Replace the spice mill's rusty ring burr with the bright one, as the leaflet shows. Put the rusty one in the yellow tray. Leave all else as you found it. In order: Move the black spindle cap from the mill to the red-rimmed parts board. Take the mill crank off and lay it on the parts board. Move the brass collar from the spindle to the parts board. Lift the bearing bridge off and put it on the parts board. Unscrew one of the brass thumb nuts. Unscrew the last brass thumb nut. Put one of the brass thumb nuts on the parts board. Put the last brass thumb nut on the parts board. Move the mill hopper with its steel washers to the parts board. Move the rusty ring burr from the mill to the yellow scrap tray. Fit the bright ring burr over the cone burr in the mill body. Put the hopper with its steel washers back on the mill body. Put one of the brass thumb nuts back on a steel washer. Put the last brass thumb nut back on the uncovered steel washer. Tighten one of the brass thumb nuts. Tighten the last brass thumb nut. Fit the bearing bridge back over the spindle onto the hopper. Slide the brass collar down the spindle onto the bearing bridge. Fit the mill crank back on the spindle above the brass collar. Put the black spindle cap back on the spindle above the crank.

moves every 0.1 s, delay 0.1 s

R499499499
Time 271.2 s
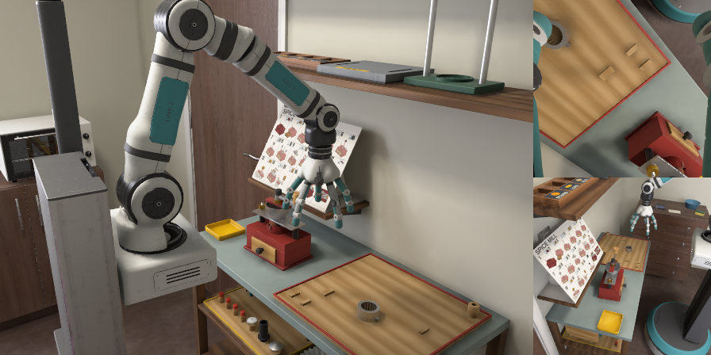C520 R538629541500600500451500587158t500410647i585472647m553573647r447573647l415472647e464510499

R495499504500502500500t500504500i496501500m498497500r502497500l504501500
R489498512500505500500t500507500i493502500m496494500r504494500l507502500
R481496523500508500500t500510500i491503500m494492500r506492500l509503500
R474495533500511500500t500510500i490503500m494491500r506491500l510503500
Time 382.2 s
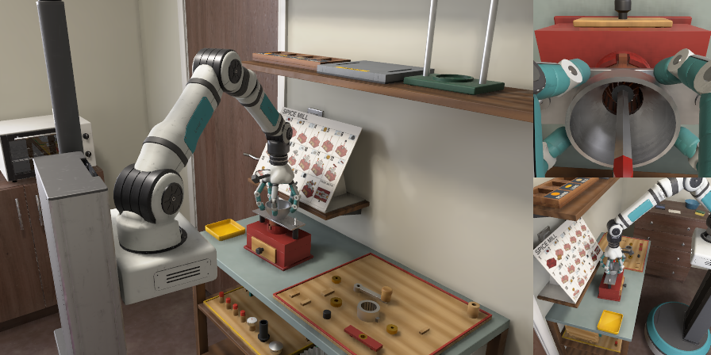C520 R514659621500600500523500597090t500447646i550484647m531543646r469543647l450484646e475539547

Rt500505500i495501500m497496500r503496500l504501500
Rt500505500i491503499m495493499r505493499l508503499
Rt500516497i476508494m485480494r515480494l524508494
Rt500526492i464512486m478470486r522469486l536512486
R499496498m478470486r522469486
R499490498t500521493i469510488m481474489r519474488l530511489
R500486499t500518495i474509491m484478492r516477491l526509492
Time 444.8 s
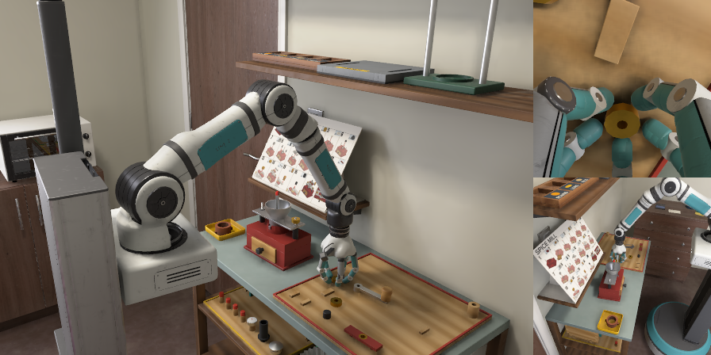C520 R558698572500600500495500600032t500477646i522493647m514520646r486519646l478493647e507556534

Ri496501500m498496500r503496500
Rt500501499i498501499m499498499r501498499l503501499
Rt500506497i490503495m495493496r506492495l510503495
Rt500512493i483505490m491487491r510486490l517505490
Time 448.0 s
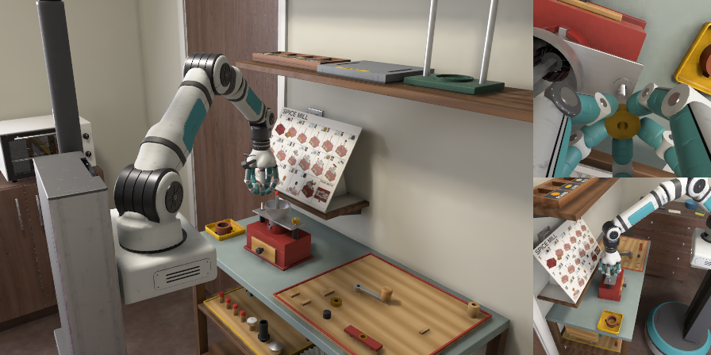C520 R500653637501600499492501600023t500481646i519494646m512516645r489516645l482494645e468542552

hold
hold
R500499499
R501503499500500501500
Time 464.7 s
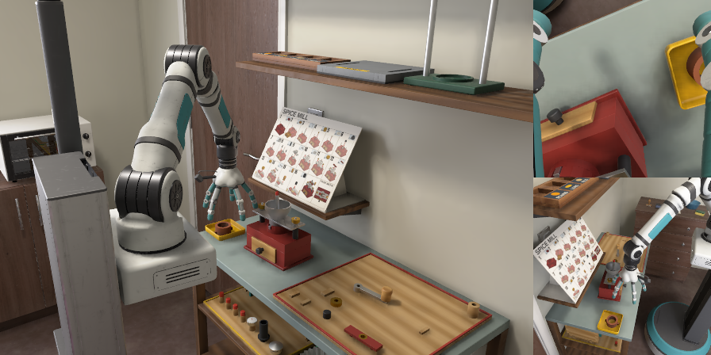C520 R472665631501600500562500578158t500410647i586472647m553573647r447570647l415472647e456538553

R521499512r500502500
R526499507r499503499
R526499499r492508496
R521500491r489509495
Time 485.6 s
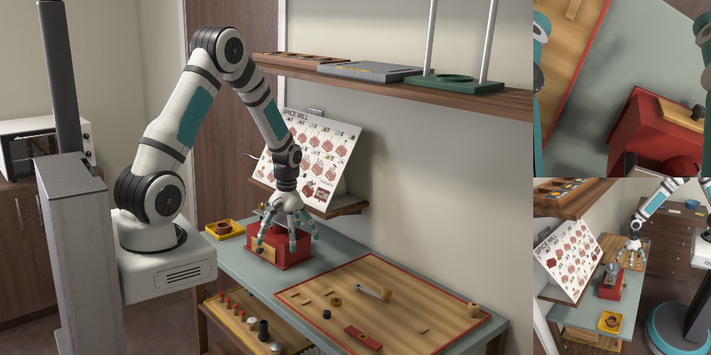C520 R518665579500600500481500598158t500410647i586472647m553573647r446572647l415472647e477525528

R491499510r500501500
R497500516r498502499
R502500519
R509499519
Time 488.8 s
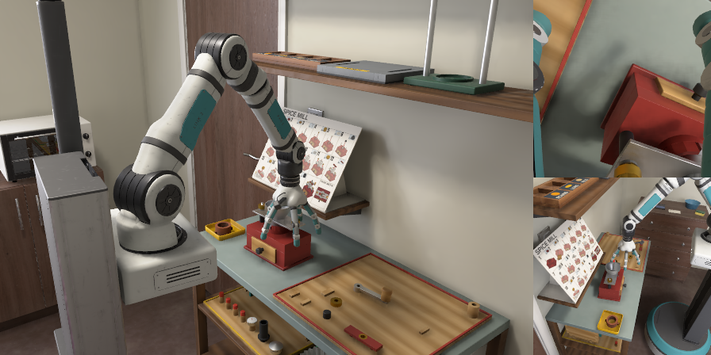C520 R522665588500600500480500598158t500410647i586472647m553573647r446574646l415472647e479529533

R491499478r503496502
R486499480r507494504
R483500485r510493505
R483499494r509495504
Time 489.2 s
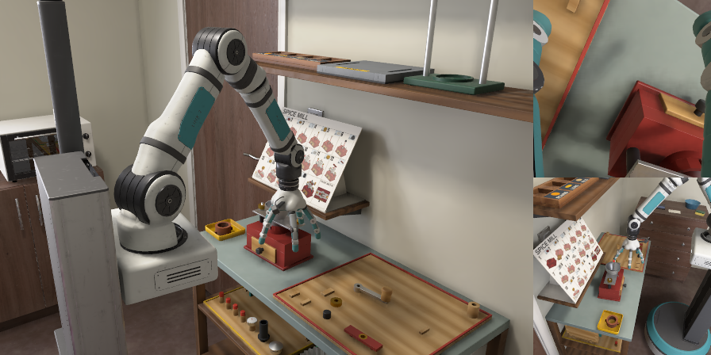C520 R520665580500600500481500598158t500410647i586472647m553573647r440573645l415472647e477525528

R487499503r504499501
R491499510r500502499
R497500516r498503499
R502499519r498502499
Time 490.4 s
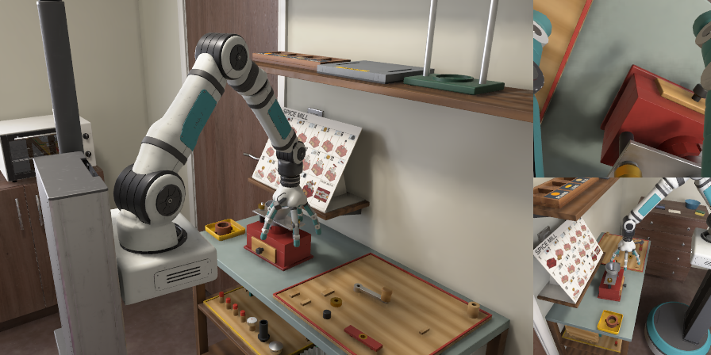C520 R522665588500600500480500598158t500410647i586472647m553573647r444574645l415472647e479529533

R491499479
R486499480r507495504
R483499485r510494505
R483499494r509496504
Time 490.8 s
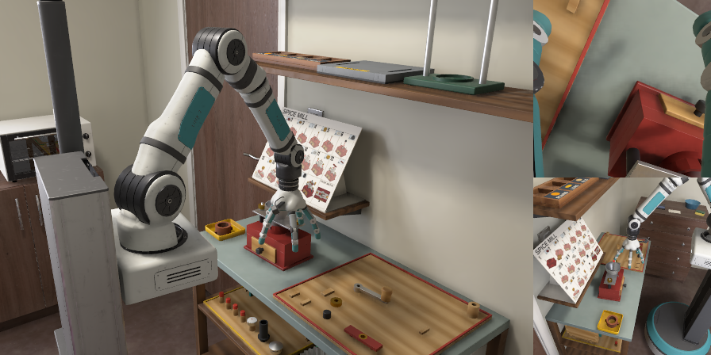C520 R520665580500600500481500598158t500410647i586472647m553573647r441573645l415472647e477525528

R487499504r503499501
R492500510r500501499
R498500516r498502499
R502499519r498502499
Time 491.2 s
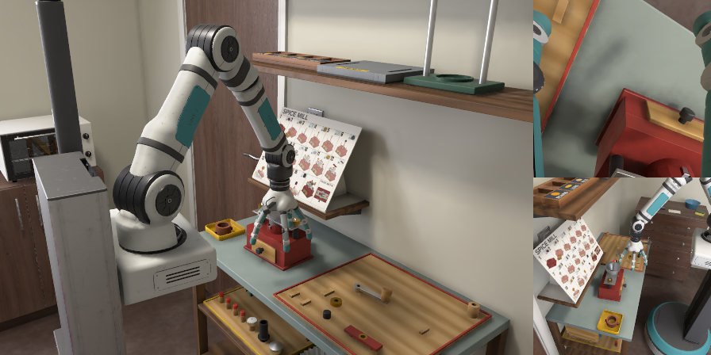C520 R514665581500600500480500598158t500410647i586472647m553573647r449571648l415472647e475524529

R508498519
R513498515r495504498
R516499509r492504497
R515499502r493502497
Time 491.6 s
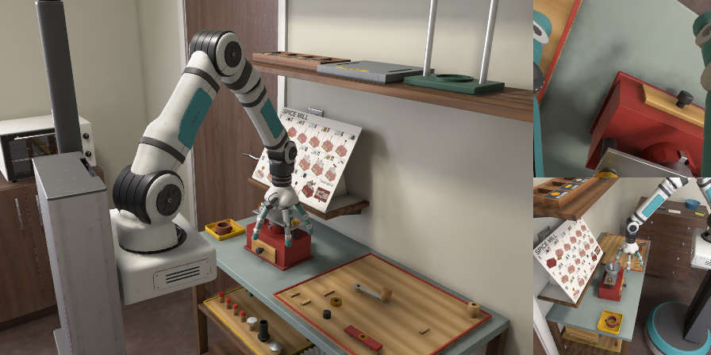C520 R516665589500600500479500598158t500410647i586472647m553573647r452573648l415472647e476528533

R509499499
Rr500499500
Rr502499501
hold
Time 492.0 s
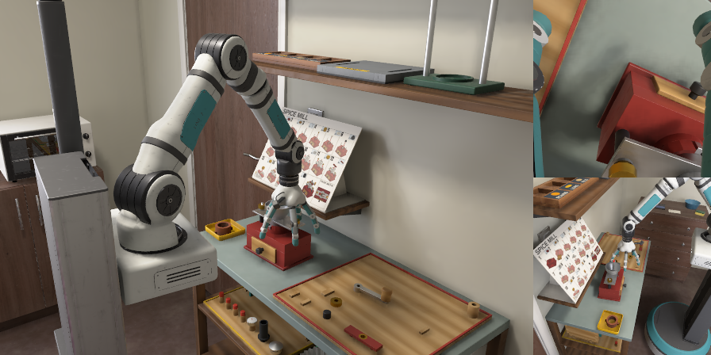C520 R521666590500600500480500598158t500410647i586472647m553573647r445574645l415472647e479529534

hold
Ri504498498l495499498
Ri511496494l487496493
Ri517494490l481494489
Ri522493485l484495490
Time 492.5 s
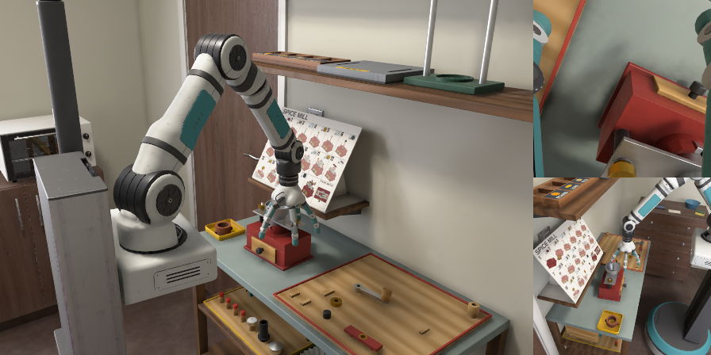C520 R521665590500600500480500598158t500410647i589471645m553573647r447573646l410471645e478529534

Rl487496491
Ri512496491l490497492
hold
Rl494498495
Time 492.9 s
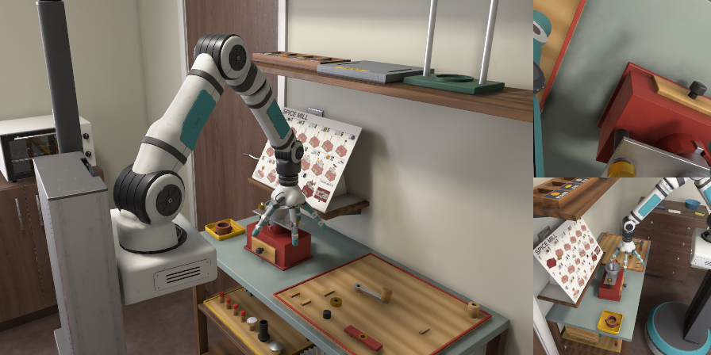C520 R521665590500600500480500598158t500410647i610464631m553573647r447573646l393465634e478529534

R499497499t500502500m499499500r501498500
R499487499t500505500m497496500r503495500
R500477497t500509500m495493500r505493500
R502474492500504500500t500510500m494492500r506492500
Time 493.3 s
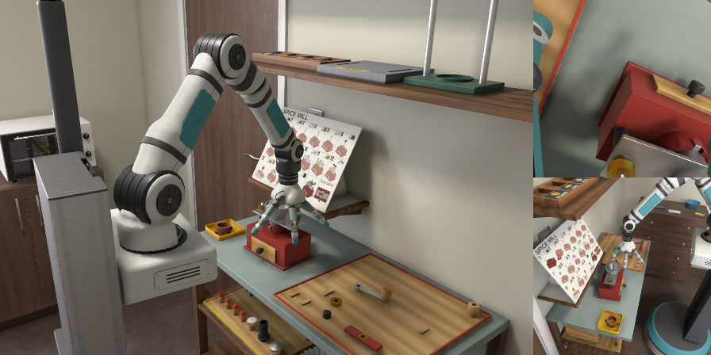C520 R521663591500600500480500598158t500412647i611464631m552571647r449571647l387463629e478528533

R506478486500508500500t500510500m494491500r506492500
R511491477500510500500t500507500m494491500r506491500
R516504468500512500500t500506500m494491500r506491500
R520512460500514500500t500505500m493491500r507491500
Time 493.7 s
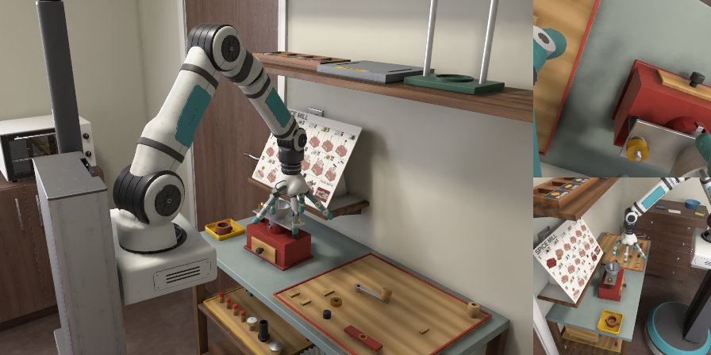C520 R524656583500600500492500600132t500425647i611464631m543559647r457560647l387463629e477523525

R523514455500515500500t500506499m493491500r507491500
R523515452500516500500t500507499m493491500r507491500
R523515452500516500500t500507500m493491500r507491500
R523514452500515500500t500508500m493491500r507490500
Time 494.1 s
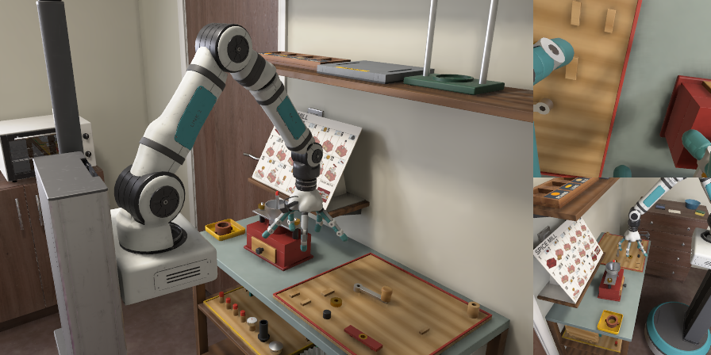C520 R533662566500600500513500599112t500432647i611464631m536550647r464550647l387463629e482523521

R523514452499515499500t500508500m493491500r507490500
R523515453499516499500t500509500m493490500r507490500
R523515453500516500500t500508500m493490500r507490500
R523515453500515500500t500509500m493490500r507490500
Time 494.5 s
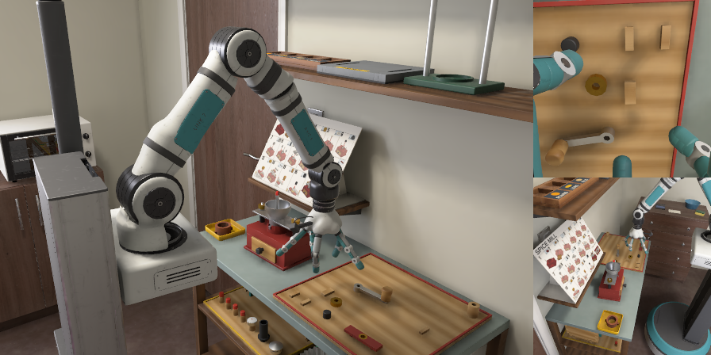C520 R544668546500600500536500593088t500441647i611464631m529540647r472539647l387463629e490525514

R523514452499515499500t500510500m493490500r507490500
R523514452499516499500t500511500m493490500r507490500
R523514453500516500500t500511500m496495500r503495500
R523515454500515500500t500511500m497496500r503496500
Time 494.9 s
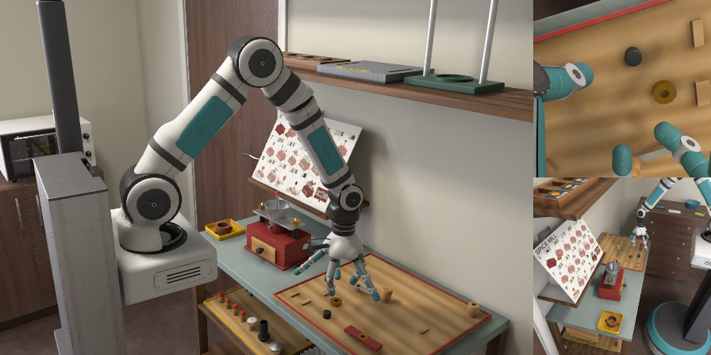C520 R556676522500600500560500580059t500455647i611464631m520527647r480527647l387463629e501531503

R522514455499514499500t500511500
R517511464499512499500t500506499m499498499r501499499
R512507474500509499500t500504498i501500499m497495498r503496498l502501502
R506503487t500502500m500499500r501499500l501500500
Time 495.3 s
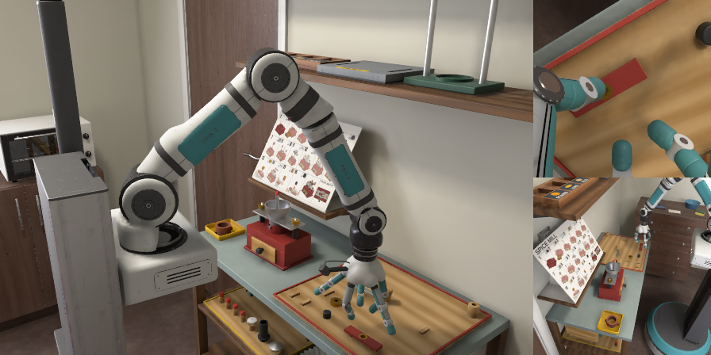C520 R564682506500600500574500568048t500466647i611464631m518525647r482524647l387463629e507535497

R501500496499501500500t500503500i502499498
Rt500503501i502499498r499501501
Rt500501499m499499499r501499499l499500500
Rt500506497i499500501m496495497r504495497l501500501
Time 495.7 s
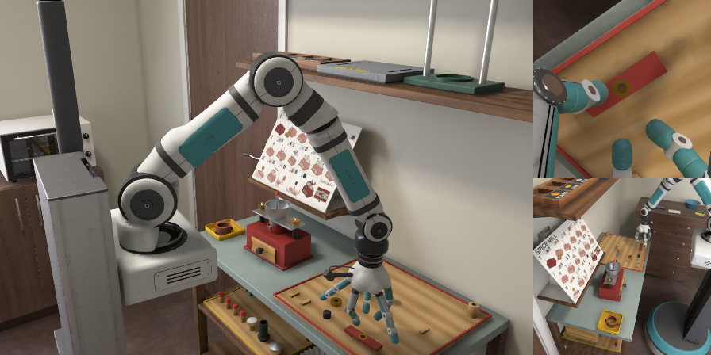C520 R566683503500600500576500565044t500469646i612464630m517523647r483523647l388464629e508536495

Rt500501500i501500499m500501500r500501500l500500501
R499499500
R499499501l497499497
Rl497499497
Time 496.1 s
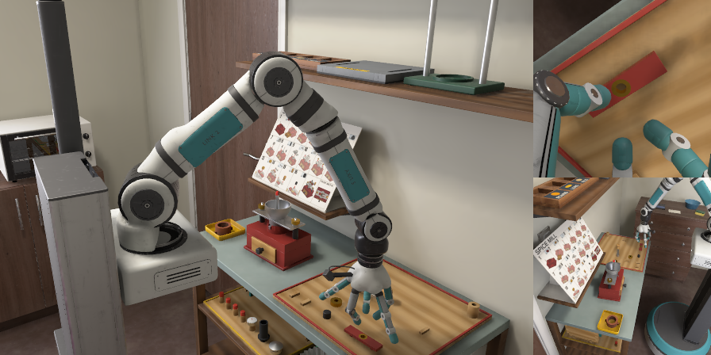C520 R566683503500600500576500565040t500471646i612464630m516522646r484522646l389464631e508536495

hold
hold
R499508499
R499518499
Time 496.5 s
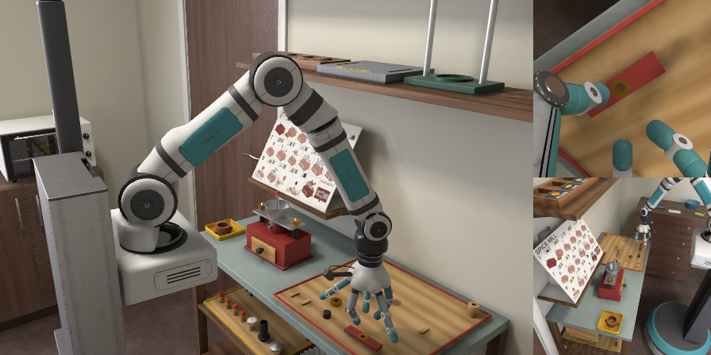C520 R566683503500600500576500565043t500470646i611464631m517524647r483524646l388464630e508536495

R499524499
R499525499
R499520499
R499512499
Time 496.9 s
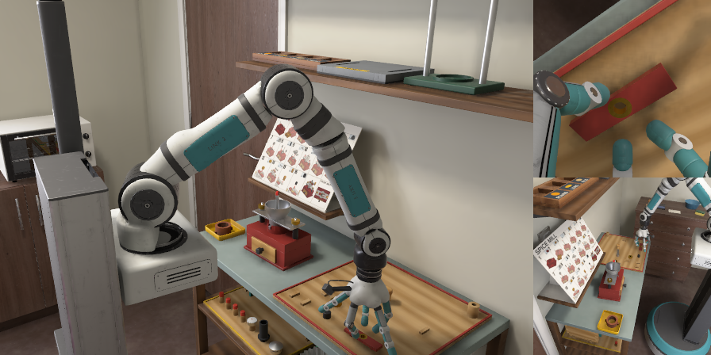C520 R566694503499600500576501565043t500470646i611464631m517524647r483524646l388464630e514543496

R499508500
R499507500
hold
hold
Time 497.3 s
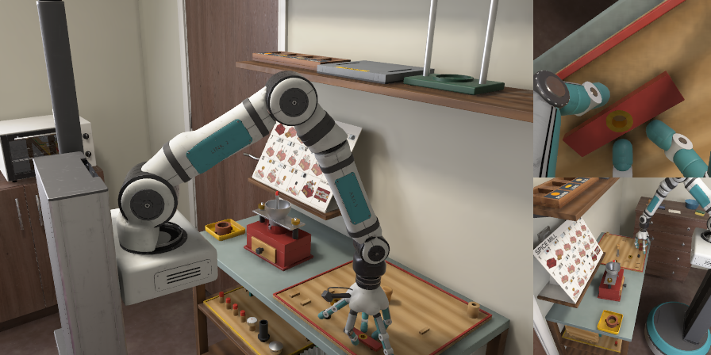C520 R566698503500600500576500565043t500470646i611464631m517524647r483524646l388464630e516546496

R500499499
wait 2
R499499500
Rt500503500m498497500r502497500l499500499
Rt500506500m496494500r504494500
Rt500509500m494492500r506492500
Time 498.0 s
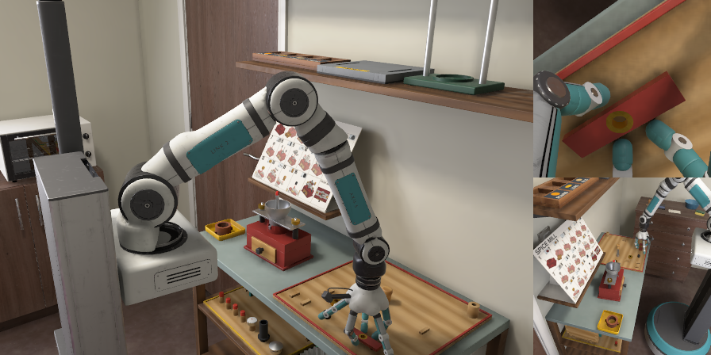C520 R566698503500600500576500565041t500471646i611464631m517523647r484523647l388464630e516546496

Rt500504500m497496500r503496500
Rt500504501m497496500r503496500
Rt500503499m498497499r502497499
Rt500511495i499500501m494491495r506491495l501500500
Rt500518489i496501504m490486491r509486491l503501503
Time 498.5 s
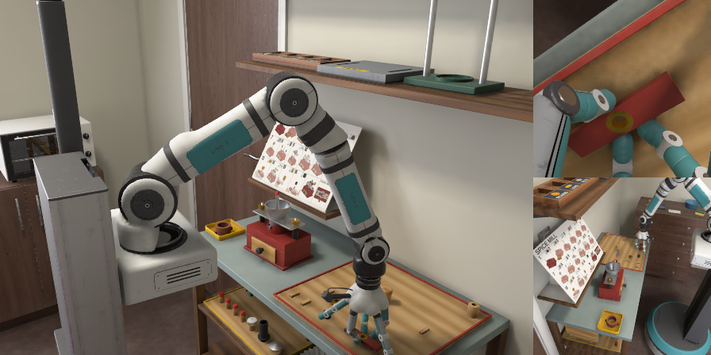C520 R566698503500600500576500565027t500478647i611464631m512517647r488517647l389464631e516546496

R499496499t500518489i493502506m490486490r509486490l506502505
R499488499t500519489i492502506m491485491r508485491l506502505
R499476500t500519489i494502505m493484491l506502504
R498464501t500520488i494502504l505502504
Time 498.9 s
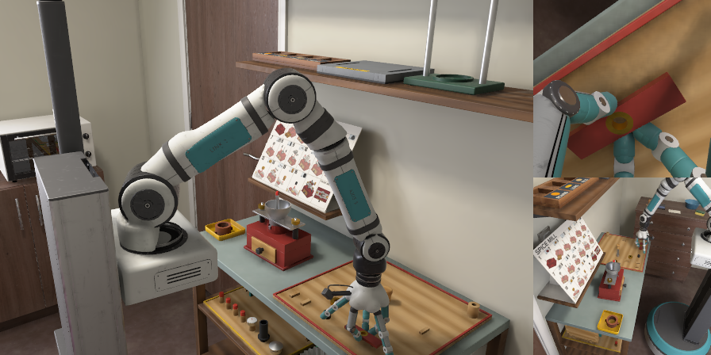C520 R566693503500600500576500565022t500480646i603466637m509516645r491516645l397466637e514543496

R497455505i494502504m494484491r507484491l504501503
R495450510i496502503m495484491r506484491l505502503
R493451517i495502503l502500501
R489455523
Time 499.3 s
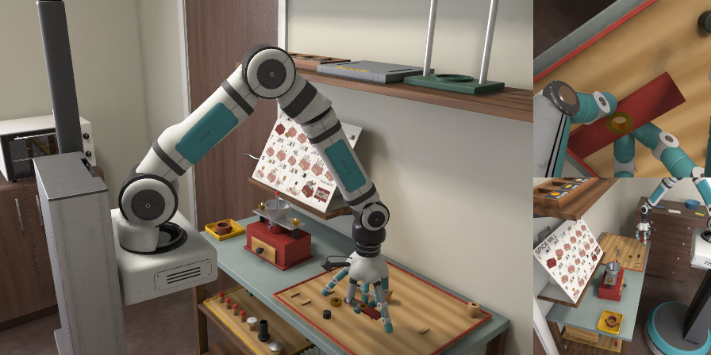C520 R564674506500600500576500565022t500480646i599468641m509516645r491516645l402468641e505532496

R486461530l502501501
R483467536i497501501m495484491r505484491l503501502
R482473541
R480480544i497501502m496483491l503501502
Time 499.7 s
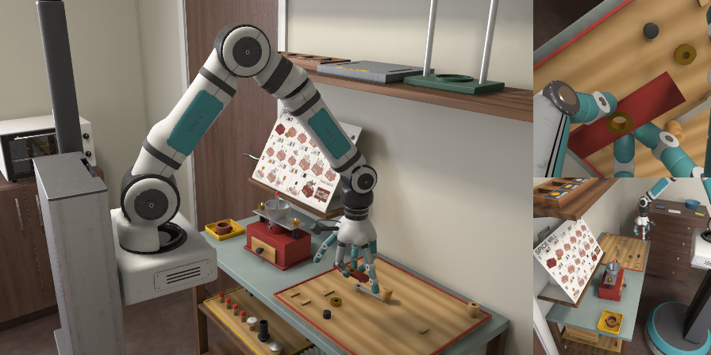C520 R558658521500600500576500565022t500480646i594470643m509515645r491516645l404469642e492523500

R480485545i496501502r504483491l501501501
R480487546
R480488547i498500501m496483492l500500499
R479489546i499500500m497483492l499499499
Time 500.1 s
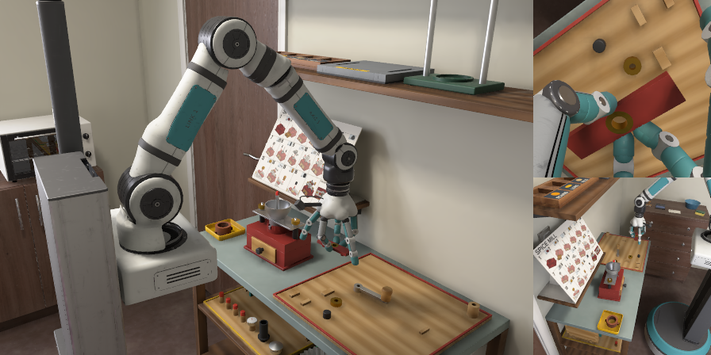C520 R549652542500600499576500565022t500479646i590471645m509515645r491515645l405470643e484519507

R479489546
R479489546m497483491r503483492l502501501
R479489546
R479489546
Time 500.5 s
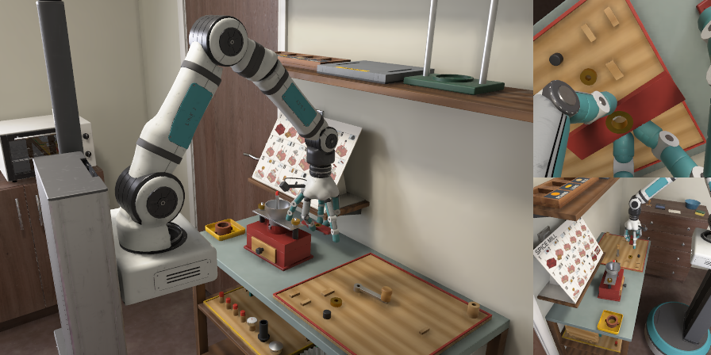C520 R540647563500600499576500565022t500479646i589471645m510515646r491515645l405469643e479519514

R480488546
R480488545501499500500m498483491l502500501
R479489545
R479489546
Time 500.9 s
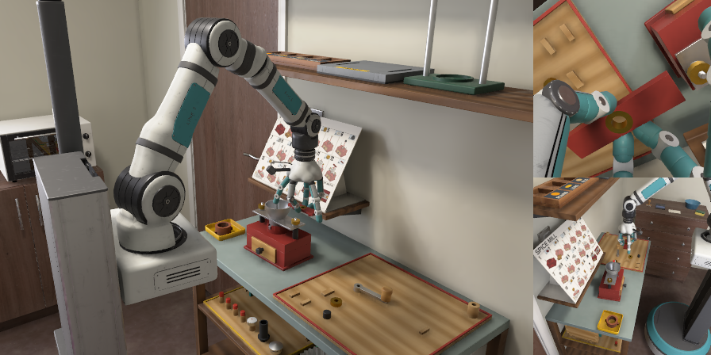C520 R531643584500600499576500565022t500479646i589471645m510515645r491515645l408470644e475521521

R480488546m498483492r502483492
R480488546
R480488545
R479489544
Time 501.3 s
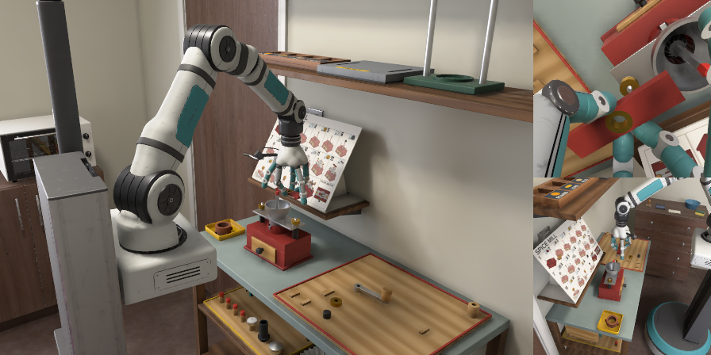C520 R522638605500600499576500565022t500479646i589471645m510515646r490515646l409470645e473524530

R482490539
R486492529t500521487m499483492r501483492
R492494517
R497497506
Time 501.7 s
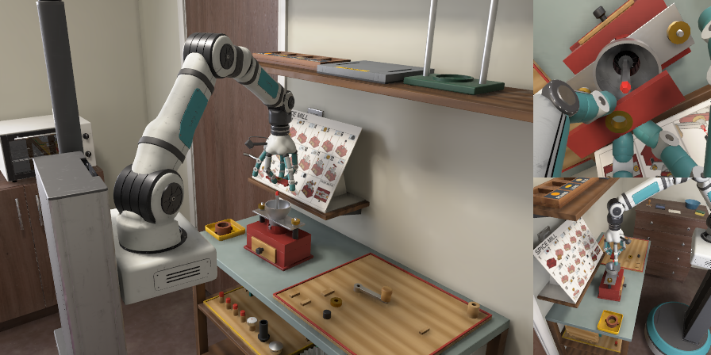C520 R514635621500600499576500565022t500479646i589471645m510514646r490515646l409470645e471529538

R499498500
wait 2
Rt500522487m500483492r500483492
hold
R500499497
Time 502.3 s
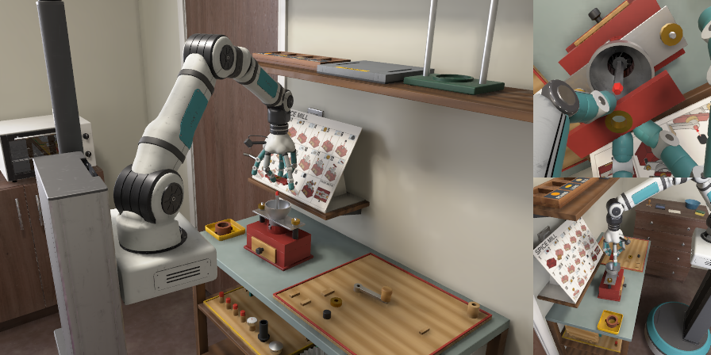C520 R514634622500600500576500565022t500479646i589471645m510514646r490515646l409470645e471530539

hold
R500498498
Rm501483493r499483493
hold
R499500498
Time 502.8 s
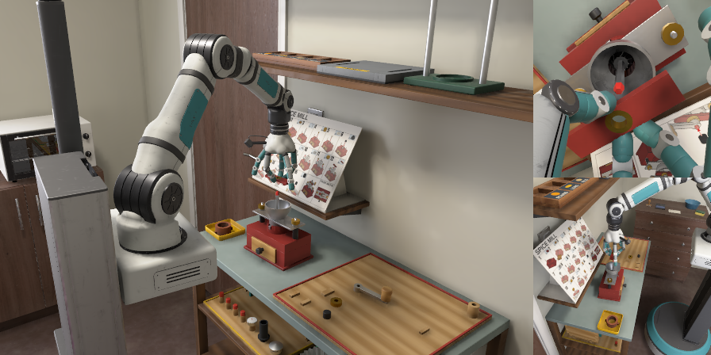C520 R514634622500600500576500565022t500479646i589471645m510514646r490514646l409470645e471530539

R498510498499501500500
R498519498498502500500
R499520498
R499515498
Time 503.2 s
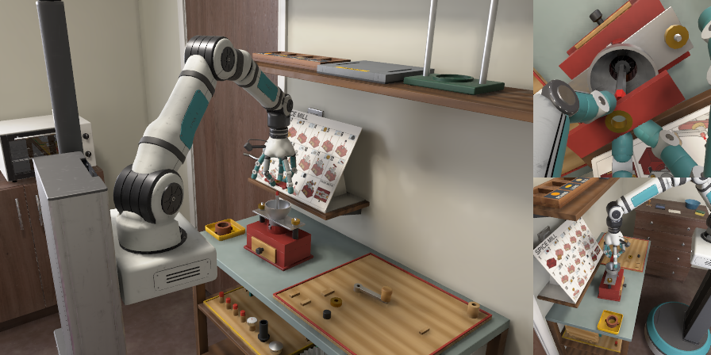C520 R514639622500600498577501564022t500479646i589471645m510514646r490515646l409470645e471532541

R499510498m502484493r498483493
R499507498
R500504498
hold
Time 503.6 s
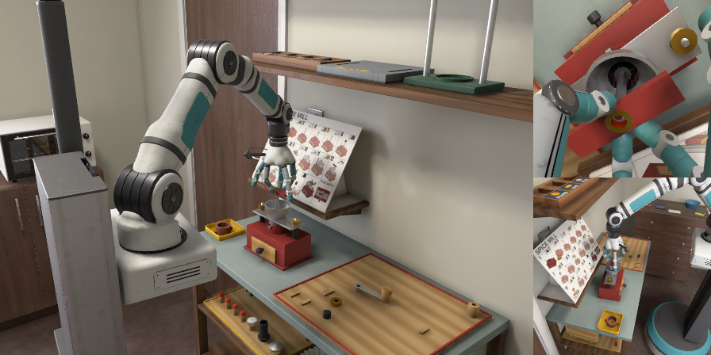C520 R514645621500600498577501564022t500479646i589471645m510514646r490514646l409470645e472533543

hold
hold
R500507500501500499500
R501516501502499498500m503484493
